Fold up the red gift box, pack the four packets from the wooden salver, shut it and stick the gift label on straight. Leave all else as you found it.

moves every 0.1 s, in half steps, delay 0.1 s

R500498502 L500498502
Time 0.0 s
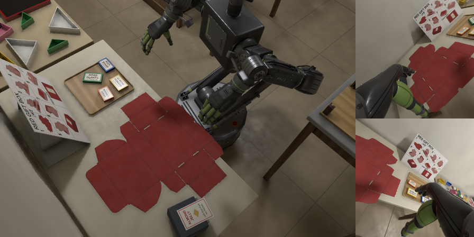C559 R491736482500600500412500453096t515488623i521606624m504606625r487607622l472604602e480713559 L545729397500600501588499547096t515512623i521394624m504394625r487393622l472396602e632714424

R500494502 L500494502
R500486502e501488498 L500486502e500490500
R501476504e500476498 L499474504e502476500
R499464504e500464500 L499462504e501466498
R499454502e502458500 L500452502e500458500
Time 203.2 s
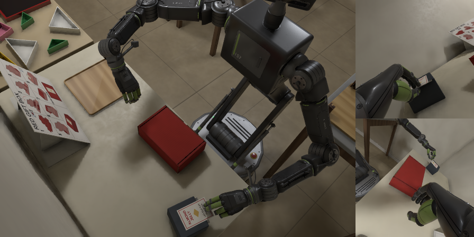C559 R465755433498600503563504422029t515525624i521569625m504569625r488570622l472572609e479714515 L541772322427567484561574530000t515461624i524448625m506444626r490459560l479460555e657761372

L512496507500500500500t502486495i498507497m499510495r499500498l500499499
L524488513497500505500
L538476521496502509500t502486495i498510496m499512494r500499498l500499499
L552462526495502512500
L554446526493500514500t502485494i497510496m500508496r500499498l500500499
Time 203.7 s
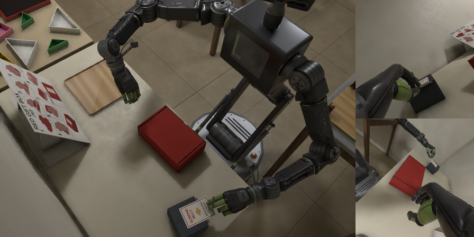C559 R465755433498600503563504422029t515525624i521569625m504569625r488570622l472572609e479714515 L546768325424563483557577528000t515459623i524448625m506448624r490458558l478459553e662763379

L547436523492500517500t502484493l500500499
L539426523492500517500t502482492i497511495m500508496l500500499
L521434528495498512500e533484508
L497456536496496507500e536462481
L480472542497496505500
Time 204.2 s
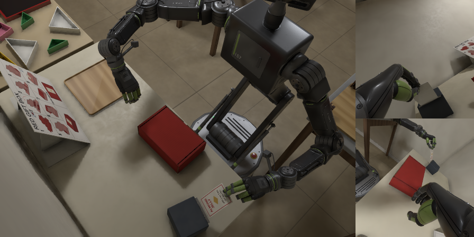C559 R465755433498600503563504422029t515525624i521569625m504569625r488570622l472572609e479714515 L556751332417552478547585523000t515459623i522449625m507448624r490457557l478459552e671761384

L474476546497496505500e538390420
L466482552497496505500e509400419
L451492558500492502500e472448437
L440498565500490500500e448500457
L433500577500488500500e427538473
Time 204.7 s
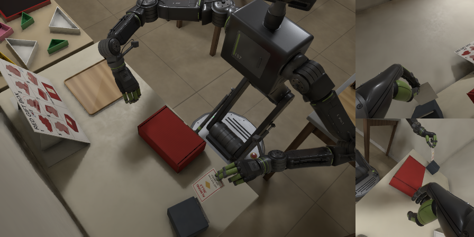C559 R465755433498600503563504422029t515525624i521569625m504569625r488570622l472572609e479714515 L545748345417549473543587525000t515459623i522449625m507448624r490457557l478459552e670743366

L429504586500488500500
L430502592500490498500
L435502595500490498500
L442502599500488500500
L449504601500488500500t502483493m498508496r500499499l500499499
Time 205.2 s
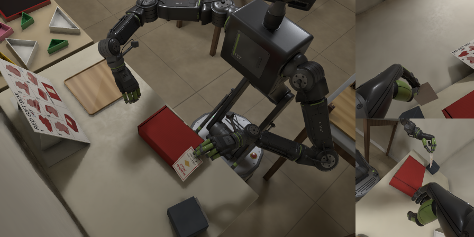C559 R465755433498600503563504422029t515525624i521569625m504569625r488570622l472572609e479714515 L527748369421549464540587530000t515459623i522449625m507448624r490457557l478459552e643764370

L452504605500490500500
L452504605500490500500
L454504604500490500500
L456504598500490500500
L468502576500492500500
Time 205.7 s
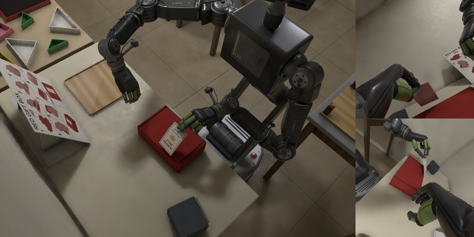C559 R464755433498600503563504422029t515525624i521569625m504569625r488570622l472572609e479714515 L513750397425549456537587534000t515459623i522449625m506448624r490456556l478458551e618779392

L480500550500496500500
L494500524500498500500
L501498506
hold
L502498500
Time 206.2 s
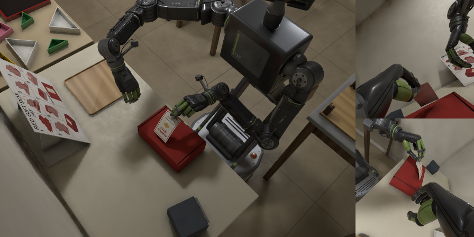C559 R464755433498600503563503422029t515525624i521569625m504569625r488570622l472572609e479714515 L509750406427549453536587535000t515459623i522449625m506448624r490456556l478458551e612781399

hold
L499502496503498503500
L499508494506494507500
L501512496
R507498496 L503512497
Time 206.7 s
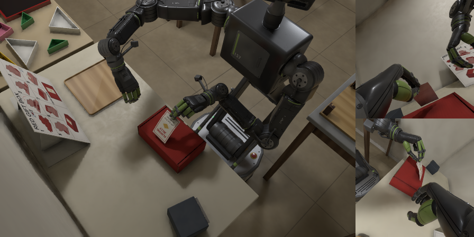C559 R464755433498600503563503422029t515525624i521569625m504569625r488570622l472572609e479714515 L508752405427548452533587538000t515459623i522449625m506448624r490456556l478458551e613781400

R519498479 L503510497t501483493
R535500458 L504510501
R551500442 L510516508m500507497
R561502431 L516522513
R562502427e500500444 L518524514
